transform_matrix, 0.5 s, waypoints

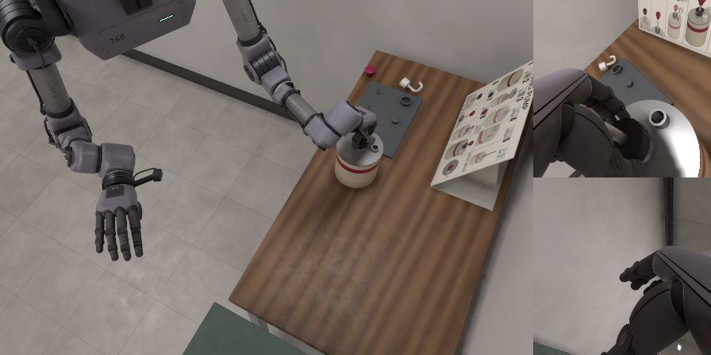R 525 -238 465, 83 -30 -46, 49 0 87, 96, tips 15 -12 123, 26 105 124, 5 106 125, -16 106 122, -40 102 103. L 401 437 177, 0 0 -100, 36 -93 0, 45, tips 15 -16 125, 23 -75 126, 5 -75 126, -11 -40 66, -27 -37 60. Base. Camera 959 -143 1240, -48 22 -85, 51 86 -7
right matrix: 0.259 0.486 0.835 0.525 0.955 0.003 -0.297 -0.238 -0.147 0.874 -0.464 0.465; gripper: 0.096; thumb: 0.015 -0.012 0.123; index: 0.026 0.105 0.124; middle: 0.005 0.106 0.125; ring: -0.016 0.106 0.122; little: -0.040 0.102 0.103
left matrix: 0.933 0.360 0.001 0.401 0.360 -0.933 -0.004 0.437 -0.001 0.004 -1.000 0.177; gripper: 0.045; thumb: 0.015 -0.016 0.125; index: 0.023 -0.075 0.126; middle: 0.005 -0.075 0.126; ring: -0.011 -0.040 0.066; little: -0.027 -0.037 0.060
base: 0.000 0.000 0.000

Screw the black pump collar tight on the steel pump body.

right matrix: 0.261 0.486 0.834 0.524 0.954 0.001 -0.299 -0.238 -0.146 0.874 -0.464 0.465
left matrix: 0.806 -0.591 0.003 0.401 -0.591 -0.806 -0.006 0.435 0.006 0.003 -1.000 0.173; gripper: 0.028; thumb: 0.016 -0.036 0.120; index: 0.022 -0.064 0.123; middle: 0.005 -0.065 0.123; ring: -0.011 -0.040 0.060; little: -0.027 -0.037 0.056
